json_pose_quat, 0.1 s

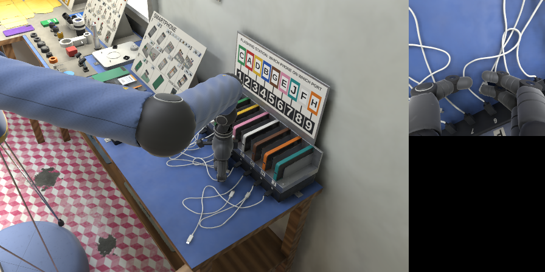R 719 -495 11, 0 0 -100, 61 79 0, 16, tips 0 -20 158, 15 18 160, -15 18 160. Base. Camera 107 -1206 1001, 45 60 -66, 81 -59 1
{"arm": {"position": [0.719, -0.495, 0.011], "rotation": [0.000, -0.323, -0.946, -0.002], "gripper": 0.016, "thumb": [0.000, -0.020, 0.158], "index": [0.015, 0.018, 0.160], "middle": [-0.015, 0.018, 0.160]}, "base": [0.000, 0.000, 0.000]}

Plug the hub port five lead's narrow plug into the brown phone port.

{"arm": {"position": [0.720, -0.496, 0.009], "rotation": [0.001, -0.325, -0.946, -0.002], "thumb": [0.000, -0.019, 0.159], "index": [0.015, 0.018, 0.161]}}
